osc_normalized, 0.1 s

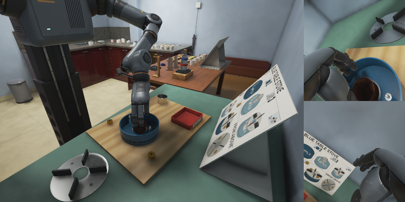R 598 69 558, 0 0 -100, 100 0 0, 96, tips 17 -13 122, 29 106 123, 6 107 125, -18 107 121. L 501 -10 90, 0 1 -100, -61 79 1, 70, tips 16 -3 123, 28 -90 125, 6 -90 125, -13 -40 66. Camera 823 -386 424, -50 73 -47, 83 56 -1

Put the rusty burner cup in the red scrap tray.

[0.000, 0.000, 0.000, 0.000, 0.000, 0.000, -1.00, 0.000, 0.000, 0.000, 0.000, 0.000, 0.000, 0.000, 0.000, 0.000, 0.000, 0.000, 0.000, 0.000, 0.001, -0.054, 0.000, 0.000, 0.000, -0.47, 0.000, 0.000, 0.000, 0.000, 0.000, 0.000, 0.000, 0.000, 0.000, 0.000, 0.000, 0.000]
